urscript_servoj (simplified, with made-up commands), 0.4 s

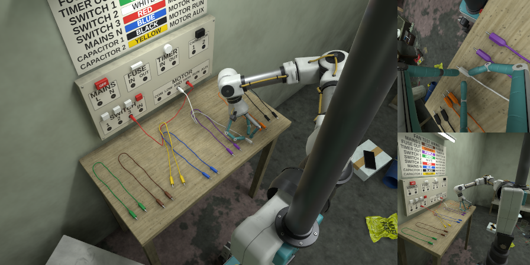R joints 106 64 -117 114 108 -94 43, 381 -362 6, -51 -3 -86, 86 5 -52, 24, tips 0 -18 168, 16 9 168, -16 10 167. Torso joints 285. Base. Camera -17 295 1036, 44 -41 -80, -66 -75 1
servoj([1.8456, 1.1177, -2.0470, 1.9856, 1.8913, -1.6492, 0.7512])
rq_move(220)
set_thumb([0.000, -0.018, 0.168])
set_index([0.016, 0.009, 0.168])
set_middle([-0.016, 0.010, 0.167])
set_torso([0.285])
set_base([0.000, 0.000, 0.0000])

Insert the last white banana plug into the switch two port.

servoj([1.8215, 1.1051, -2.0876, 2.0112, 1.8365, -1.6119, 0.7039])
rq_move(241)
set_thumb([0.000, -0.010, 0.168])
set_index([0.008, 0.005, 0.168])
set_middle([-0.010, 0.006, 0.167])
set_torso([0.287])
set_base([0.000, 0.000, -0.0001])
